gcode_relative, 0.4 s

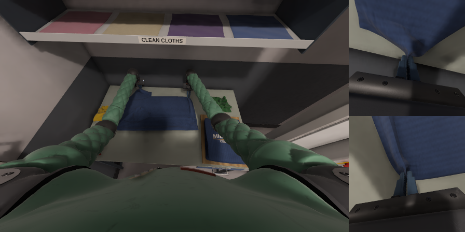R 864 -131 826, -32 0 -95, 1 100 -1, 5. L 972 330 844, 30 0 -95, 1 100 0, 4. Base. Head 0 58. Camera 138 2 1663, 52 0 -85, 0 -100 0

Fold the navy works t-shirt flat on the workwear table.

T1 G91 G1 X-14.2 Y0.0 Z19.6 A0.0 B-6.9 C0.0 S6.9
T2 G91 G1 X-34.7 Y0.3 Z42.0 A0.2 B-3.3 C0.1 S6.0
M100 (base) 0.0 -0.1 0.0
